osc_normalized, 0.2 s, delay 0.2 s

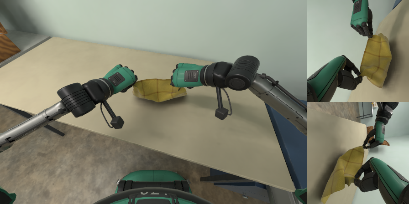R 476 -98 930, 66 -1 -75, 5 100 3, 0, tips 13 40 123, 17 54 124, 7 45 62, -10 43 56, -22 42 51. L 472 90 927, 61 -1 -80, -56 71 -43, 0, tips 16 -41 123, 17 -53 124, 7 -45 63, -10 -42 56, -22 -41 51. Base. Head 0 45. Camera 148 0 1254, 58 0 -81, 0 -100 0

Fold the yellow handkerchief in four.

[0.000, 0.000, 0.000, 0.000, 0.000, 0.000, 1.00, 0.000, 0.000, 0.000, 0.000, 0.000, 0.000, 0.000, 0.000, 0.000, 0.000, 0.000, 0.000, 0.000, 0.000, 0.000, 0.000, 0.000, -0.002, 0.000, 0.000, 0.000, 1.00, 0.000, 0.000, 0.000, 0.000, 0.000, 0.000, 0.000, 0.000, 0.000, 0.000, 0.000, 0.000, 0.000, 0.000, 0.000, 0.000, 0.000, 0.000, 0.000, 0.000]
